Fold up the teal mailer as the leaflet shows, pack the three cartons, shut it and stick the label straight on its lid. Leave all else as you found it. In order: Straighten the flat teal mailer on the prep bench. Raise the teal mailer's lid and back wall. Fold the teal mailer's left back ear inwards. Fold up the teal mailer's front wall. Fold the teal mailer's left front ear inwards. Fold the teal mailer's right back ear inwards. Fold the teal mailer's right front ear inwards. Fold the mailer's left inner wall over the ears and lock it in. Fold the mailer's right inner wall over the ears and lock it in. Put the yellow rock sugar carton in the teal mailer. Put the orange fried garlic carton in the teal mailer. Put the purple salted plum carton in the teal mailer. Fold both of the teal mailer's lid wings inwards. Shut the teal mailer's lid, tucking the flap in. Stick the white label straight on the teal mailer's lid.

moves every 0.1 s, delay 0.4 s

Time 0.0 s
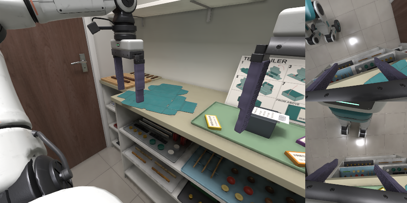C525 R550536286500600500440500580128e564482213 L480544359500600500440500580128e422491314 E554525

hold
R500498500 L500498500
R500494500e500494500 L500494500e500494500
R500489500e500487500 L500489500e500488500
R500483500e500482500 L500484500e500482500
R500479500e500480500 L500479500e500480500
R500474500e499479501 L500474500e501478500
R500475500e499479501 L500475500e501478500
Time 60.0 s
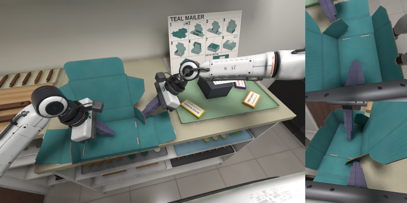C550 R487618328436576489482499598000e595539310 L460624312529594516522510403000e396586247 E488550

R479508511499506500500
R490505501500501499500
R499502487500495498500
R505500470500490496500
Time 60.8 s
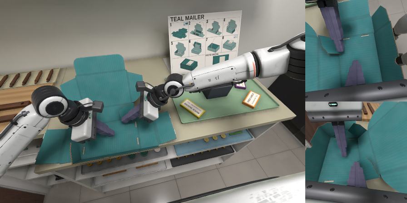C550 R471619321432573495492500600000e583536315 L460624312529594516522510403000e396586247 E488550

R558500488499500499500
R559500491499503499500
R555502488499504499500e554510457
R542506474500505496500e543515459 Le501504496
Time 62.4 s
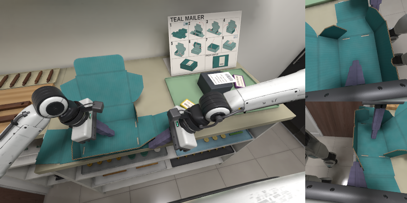C550 R497620302439579490485501599000e606536304 L460624312529594516522510403000e396587247 E488550

R472504481500490504500
R481505481500493502500
R488505489500497500500
R492502506500502498500
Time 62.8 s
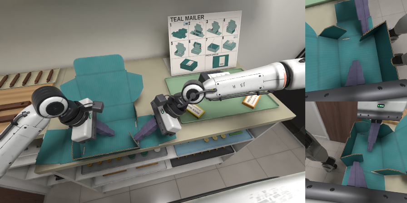C550 R482619304434572477467500594000e595542309 L460624312529594516522510403000e396587246 E488550

R492499524500507497500
R491498538501512495500e485484507
R491495542502514493540e479473509 L500512498
R494485529503510488540e477463508 L496492496497501499500e501504497
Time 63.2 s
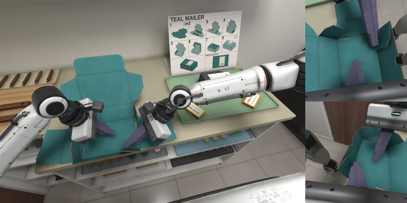C550 R476620300435572474462500593000e589544312 L460624312529594516522510403000e396587247 E488550

R500474512504505483540e473454505 L490469494497502497500e493489505
R508466504506502477540e467444501 L479455494501510498500
R517465504506500470540 L467460491504520500500e470469497
R527475510506500466540 L455473489507531501500e464466484
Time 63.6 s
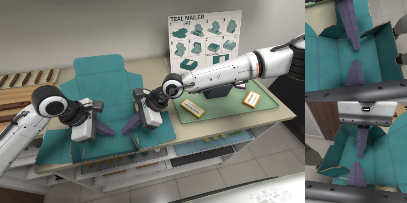C550 R473616313441579486478501598000e581533314 L459622311529595514522508403000e397587246 E488550

R532487514506500466540 L445483489509539503500e465469474
R523496510504500477540 L441492488511542504500
R511500504502500490540 L441498488512542504500
R504502502501500497523 L441504488513542504500
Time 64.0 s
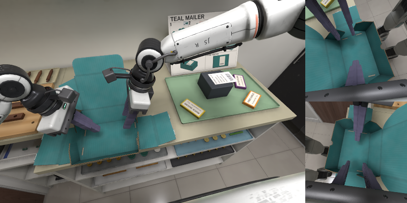C550 R480602317478598496480500598065e564510313 L446606307533594510493513401000e385575244 E488550

L440508488513541504500
L439510488513541505500
L443512489513539505500
L460521493510527502500
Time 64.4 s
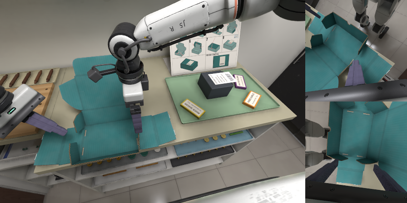C550 R486601320500600500480500598128e556506312 L419604302533594507436527428000e374565229 E488550

L479527497506514499500
L491520498502506499500
hold
hold
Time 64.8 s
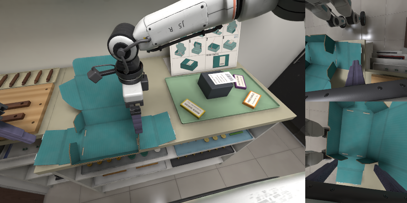C550 R486601320500600500480500598128e556506312 L396610297532594507409533476000e370559218 E488550

hold
hold
hold
R501500499 L501500500
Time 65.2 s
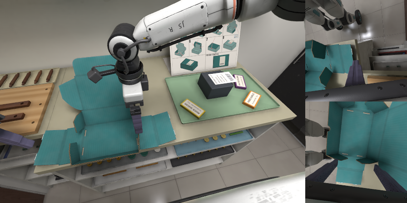C550 R486601320500600500480500598128e556506312 L394615296534594507408534481000e370559217 E488550

L501499500
R500499499
hold
hold
hold
